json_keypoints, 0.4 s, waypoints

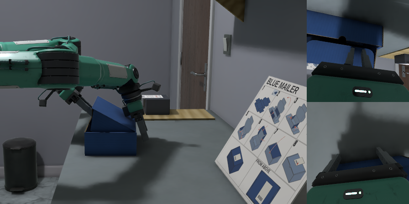R 720 24 898, 33 -2 -94, -5 -100 0, 110. L 539 62 966, 74 -4 -67, 5 100 0, 22. Base. Camera 595 -1290 1255, 11 98 -19, 99 -11 2
{"right": {"points": [681.2, 26.0, 1010.9, 723.9, 88.6, 897.4, 717.0, -41.2, 897.7]}, "left": {"points": [450.1, 66.7, 1046.5, 539.7, 83.0, 965.6, 537.5, 41.3, 965.7]}, "base": [0.0, 0.0, 0.000]}

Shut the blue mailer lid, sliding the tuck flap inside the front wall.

{"right": {"points": [685.8, 26.0, 990.2, 730.1, 87.9, 876.9, 723.5, -41.9, 878.0]}, "left": {"points": [446.5, 66.3, 1041.6, 536.0, 82.8, 960.7, 534.0, 41.1, 960.7]}, "base": [0.6, 0.0, 0.000]}
